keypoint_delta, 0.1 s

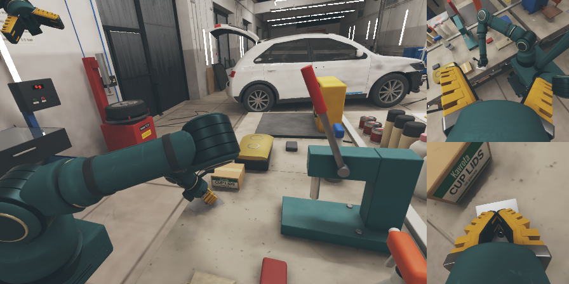R -61 507 656, 52 82 25, 44 0 -90, 0. L -492 -110 667, 59 63 -50, -77 26 -58, 87. Camera 1405, -4 39 92, 99 10 0

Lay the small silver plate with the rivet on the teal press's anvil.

R484501517510500484506500473 L500500500497501498504499503
